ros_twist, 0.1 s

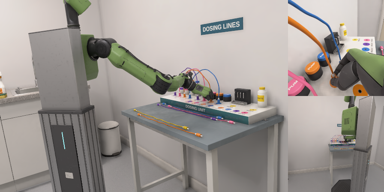R 464 -644 871, 60 -31 -73, -47 -88 -2, 0, tips 16 36 124, 16 58 125, 7 45 63, -10 43 56. Base. Camera -1069 -801 1220, 91 36 -19, 35 -93 -9

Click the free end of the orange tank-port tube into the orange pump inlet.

twist: {linear: {x: 0.000, y: 0.001, z: -0.005}, angular: {x: -0.02, y: 0.00, z: 0.04}}
gripper: {position: 0.000}
thumb: {thumb_x: 0.003, thumb_y: 0.027, thumb_z: -0.021}
index: {index_x: 0.005, index_y: -0.027, index_z: -0.021}
middle: {middle_x: 0.000, middle_y: 0.000, middle_z: 0.000}
ring: {ring_x: 0.000, ring_y: 0.000, ring_z: 0.000}
cmd_vel: {linear: {x: 0.000, y: 0.000}, angular: {z: 0.00}}
